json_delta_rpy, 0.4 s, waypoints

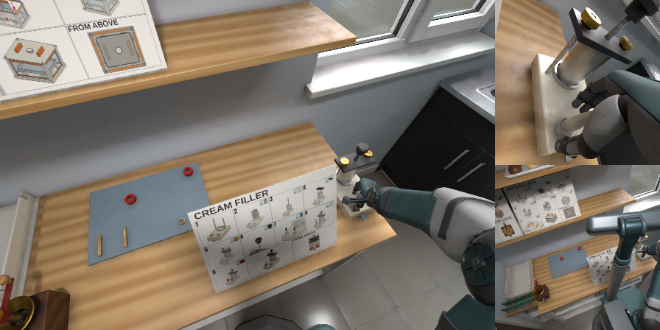R 426 467 80, 0 0 -100, 64 77 0, 52, tips 15 14 124, 21 80 125, 3 80 125. Base. Head 72 54. Camera -37 242 787, 18 55 -81, 95 -31 0

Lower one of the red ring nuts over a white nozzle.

{"arm": {"position": {"x": 0.0, "y": 0.0, "z": 2.0}, "rotation": {"roll": 0.2, "pitch": 0.0, "yaw": 0.1}, "grip": 0.57, "thumb": {"thumb_x": 0.1, "thumb_y": -2.4, "thumb_z": -0.1}, "index": {"index_x": 0.0, "index_y": 1.7, "index_z": -0.1}, "middle": {"middle_x": 0.0, "middle_y": 1.5, "middle_z": -0.1}}, "base": {"forward": 0.8, "left": 0.0, "turn_left": 0.0}, "head": {"pan": -0.1, "tilt": 0.0}}
